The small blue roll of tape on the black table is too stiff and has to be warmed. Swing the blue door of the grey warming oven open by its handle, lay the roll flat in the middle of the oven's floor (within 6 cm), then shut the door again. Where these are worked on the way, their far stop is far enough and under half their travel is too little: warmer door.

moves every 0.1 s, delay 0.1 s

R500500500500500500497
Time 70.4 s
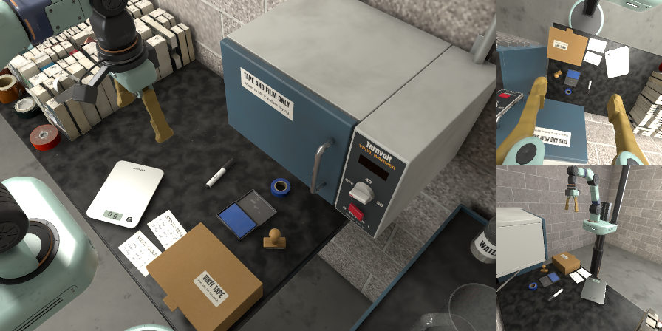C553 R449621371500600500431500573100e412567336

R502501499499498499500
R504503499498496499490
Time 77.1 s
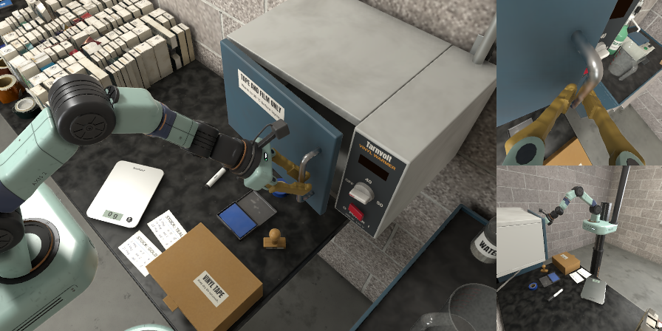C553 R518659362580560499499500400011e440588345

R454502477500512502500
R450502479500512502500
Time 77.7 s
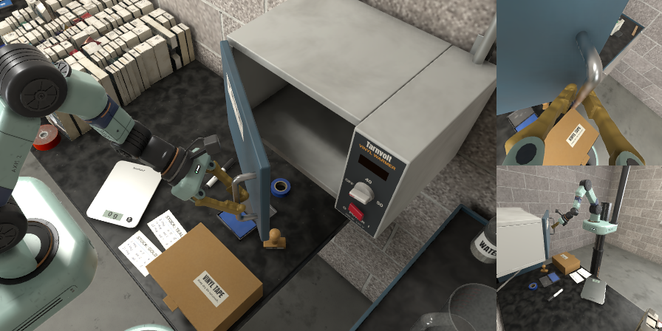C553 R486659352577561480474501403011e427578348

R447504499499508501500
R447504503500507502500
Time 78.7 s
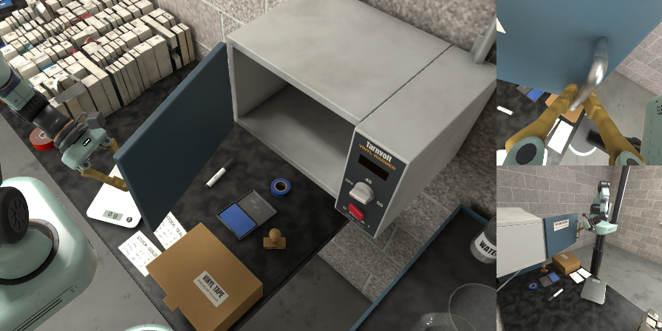C553 R433659367572560465457500410009e396579361

R461505538500500502508
R464505540501499502500
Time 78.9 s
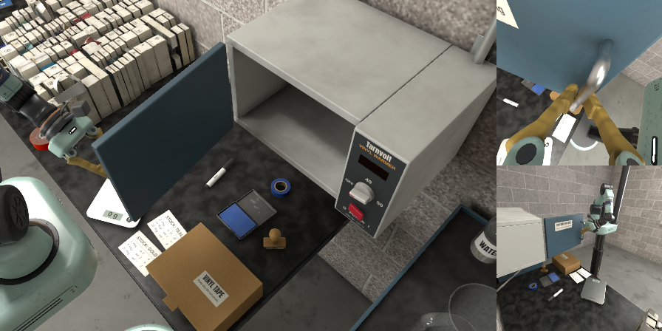C553 R424659375572560465456499410008e391583364

R468505541502497502500
R472502540
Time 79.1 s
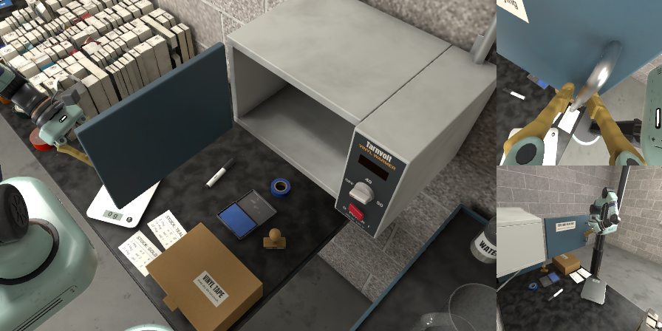C553 R417660383571561465457500410019e387588367

R477501538501496502500
R482501535501495502500
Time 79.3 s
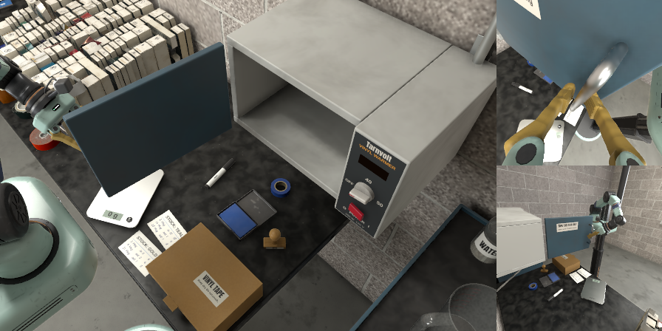C553 R412660391571561467458500409017e384594370

R487501528501495502500
R490500522501496502512
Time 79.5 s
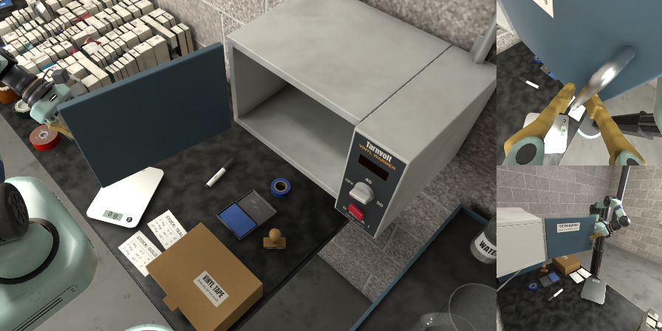C553 R409660398572562469461499408017e382600373

R493500516501497502500
R496501511501497501500
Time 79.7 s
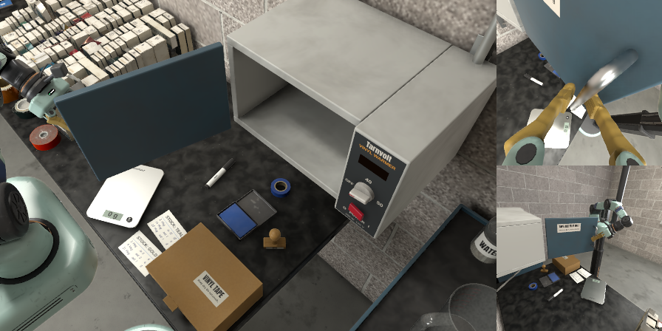C553 R407660403572564471463499407017e382605374

R498501506
hold
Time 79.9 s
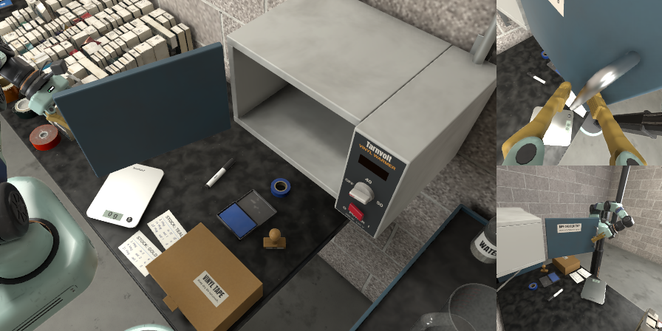C553 R407660404572564473465500406029e381608375

hold
hold
hold
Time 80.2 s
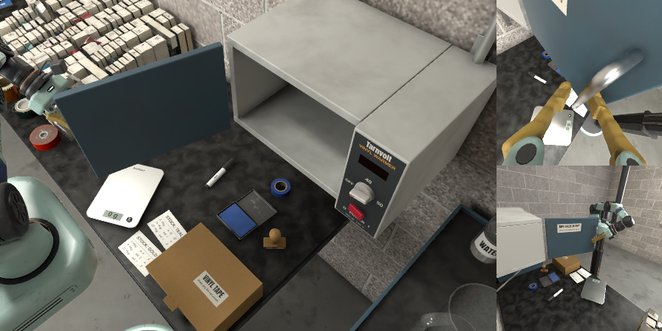C553 R406660405572564473465500406029e381608375

hold
R496497502500499500503
R491495504500498500504
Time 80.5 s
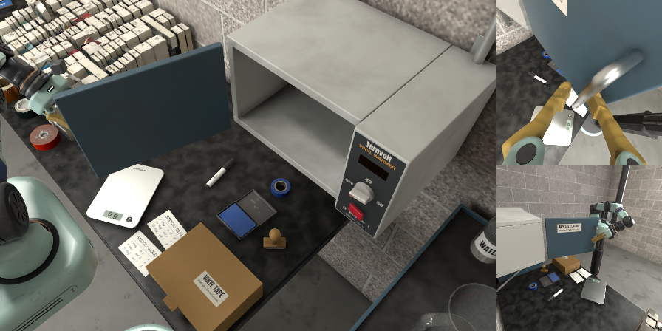C553 R406660405572564473465500406029e381608375

R485493505500497501500
R482491505501496501506
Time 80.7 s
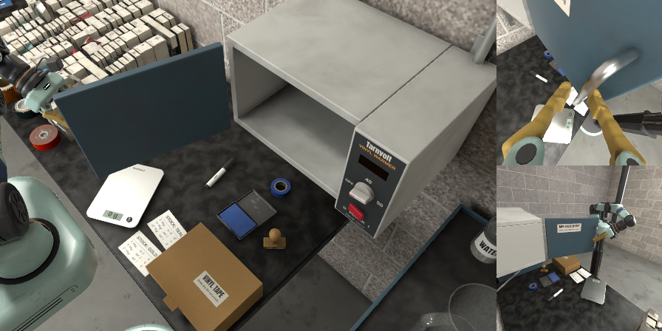C553 R404659406572564474467500406030e380610375

R483490504501495501500
R487492502500495501500
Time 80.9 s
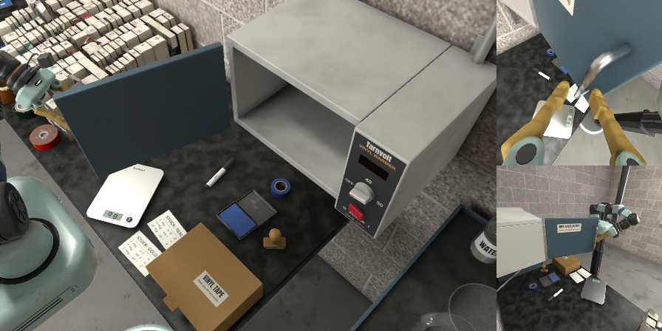C553 R400657407572565477470500405035e378612374

R493495501
hold
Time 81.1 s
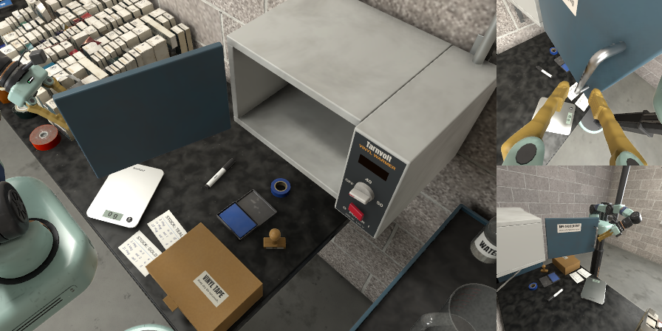C553 R397655408573566480473500404035e377613374

hold
hold
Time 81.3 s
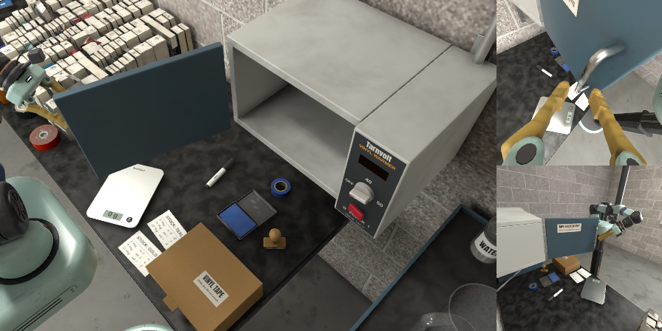C553 R397655408573566480473500404035e376614374

hold
hold
R500502499
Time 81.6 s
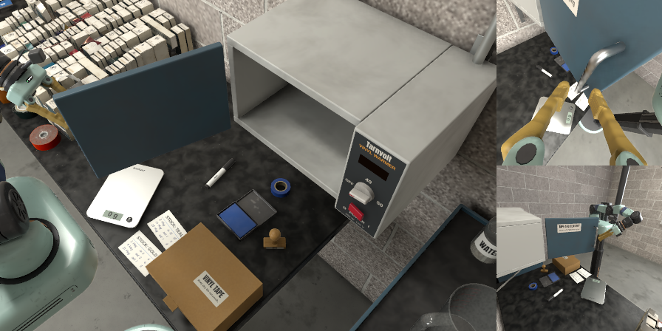C553 R397655408573566480473500404035e376614374

R500505499e500502500
R500509500e501508499
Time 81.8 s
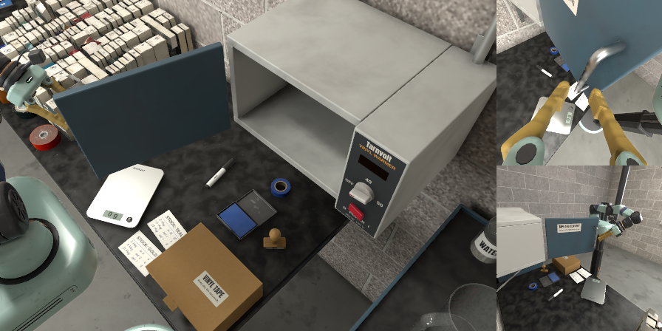C553 R397656408573566480473500404035e376614374

R500513500e500513500
R500516500e500516500
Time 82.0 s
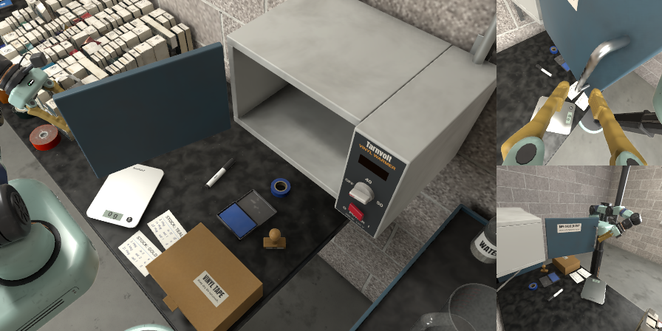C553 R397658408573566480473500404035e376616374

R500519500e501518500
R501523500e500519500
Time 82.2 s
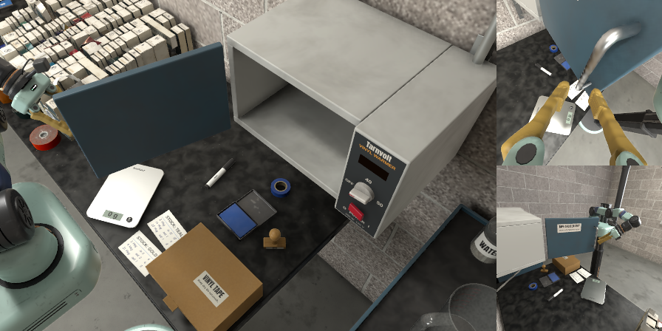C553 R397662408573566480473500404035e376619374

R501522500e500520500
R500519500e500520499
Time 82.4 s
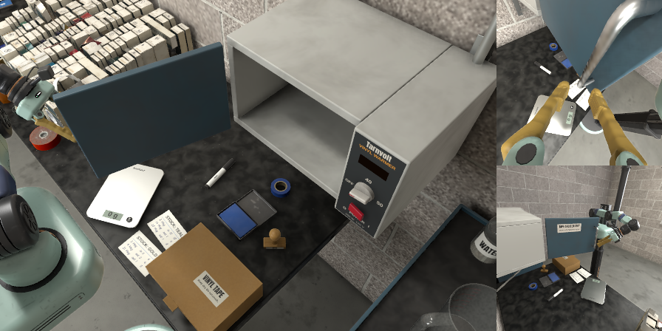C553 R397667408573566480473500404035e376623374

R500519500e500520500
R500519500e501518499
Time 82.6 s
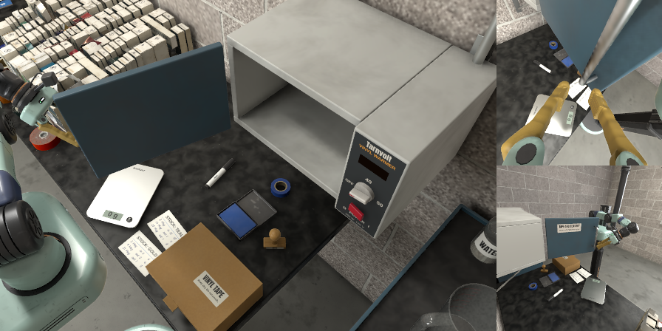C553 R397671408573566480473500404035e376628374

R500517500e501517499
R500517500e501517499
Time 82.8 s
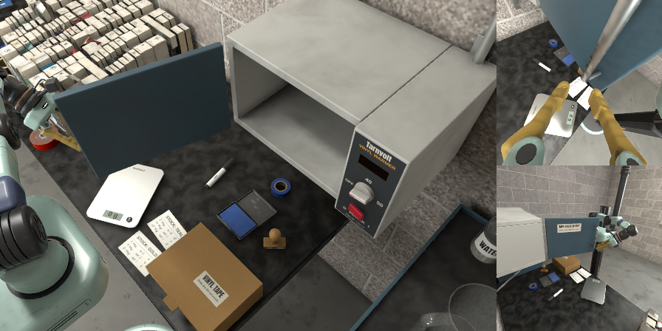C553 R397675408573566480473500404035e376632374

R500516500e501516499
R500515500e501515499
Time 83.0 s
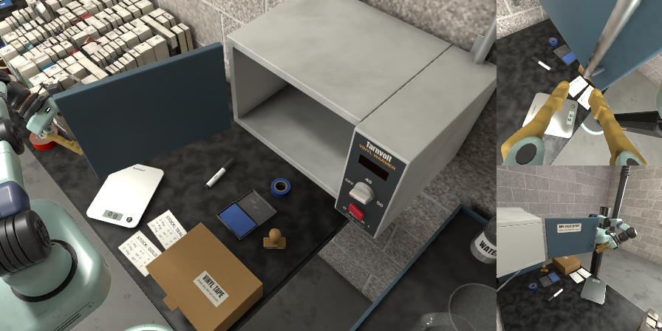C553 R397678408573566480473500404035e376635374

R500514500e501514499
R501513500e501513499
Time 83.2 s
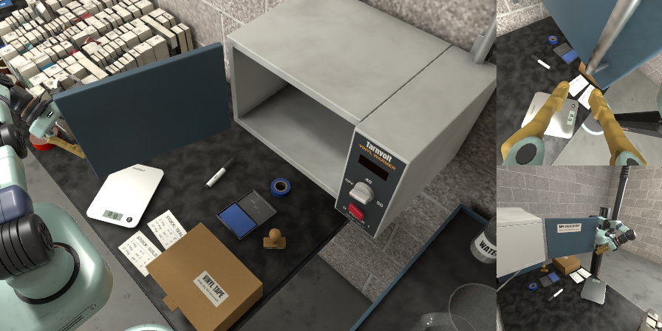C553 R397682408573566480473500404035e376638374

R501515500e501515499
R500518500e501518499
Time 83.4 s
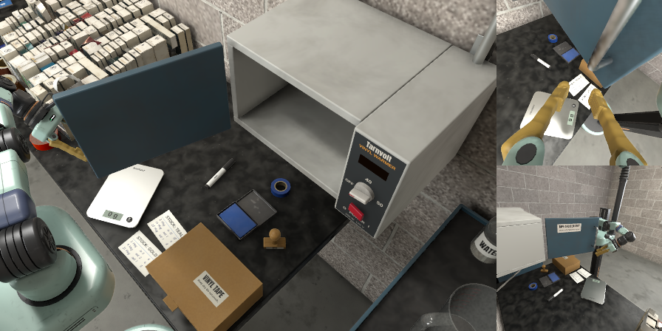C553 R397684408573566480473500404035e376641374

R500516500e500516499
R500513499e500513500
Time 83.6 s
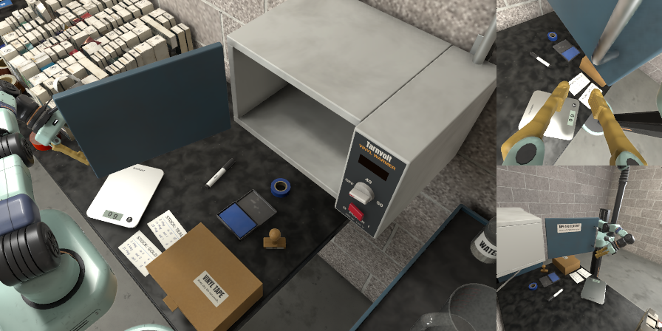C553 R397688408573566480473500404035e376645374

R500517499e500516500
R500518500e501519499
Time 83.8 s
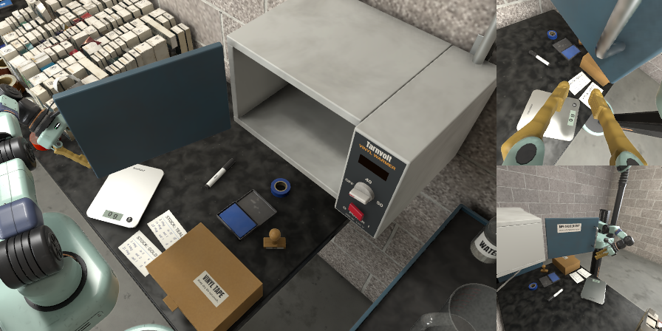C553 R397691408573566480473500404035e376648374

R500517500e500518500
R500516500e501517499
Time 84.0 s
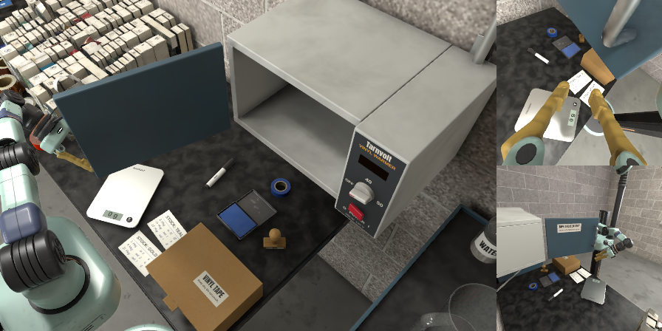C553 R397695408573566480473500404035e376652374

R500518500e501518499
R500517500e501518499
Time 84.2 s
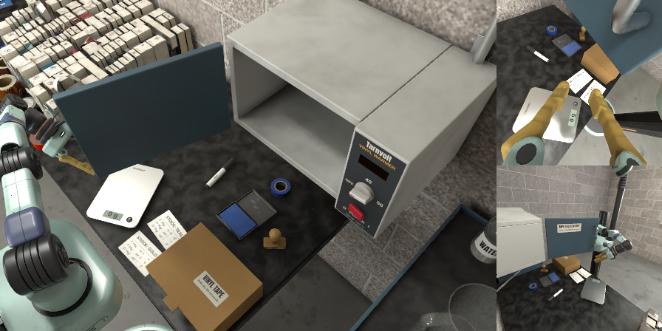C553 R397699408573566480473500404035e376655374

R500516500e501517499
R500518500e501517499
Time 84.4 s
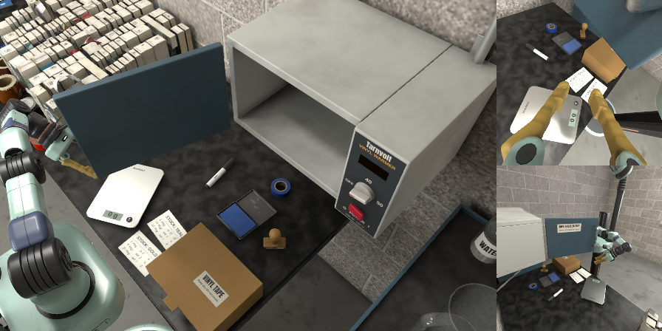C553 R397702408573566480473500404035e376659374

R501516500e501515499
R501518500e500518499
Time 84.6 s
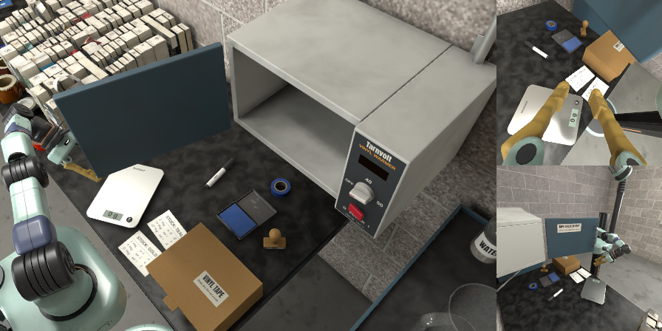C553 R397706408573566480473500404035e376663374

R500520500e501520499
R500518500e500518499
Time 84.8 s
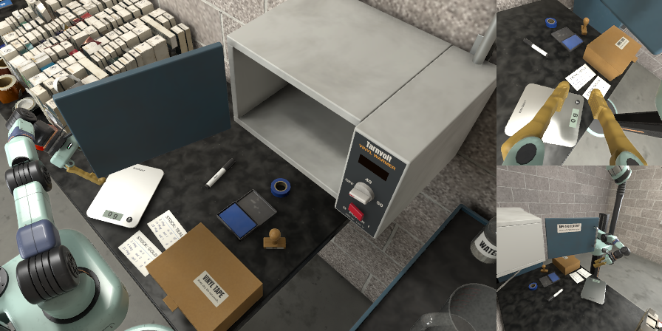C553 R397710408573566480473500404035e376666374

R500514500e500514499
R500514499e500513500
